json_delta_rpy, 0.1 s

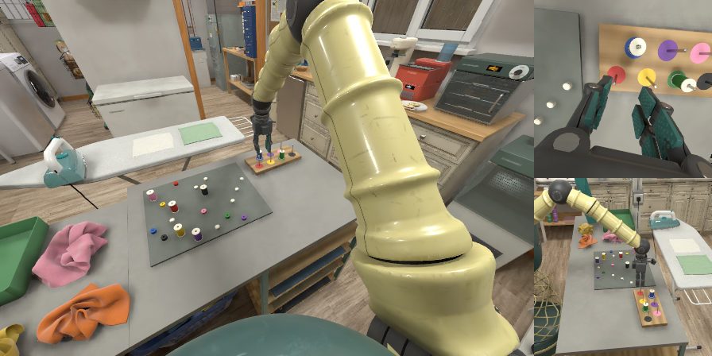R 880 -306 136, 1 0 -100, -6 -100 0, 41. Base. Camera 129 -32 626, 71 -28 -65, -37 -93 0

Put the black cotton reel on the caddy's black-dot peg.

{"arm": {"position": {"x": -5.9, "y": 23.3, "z": -2.8}}}
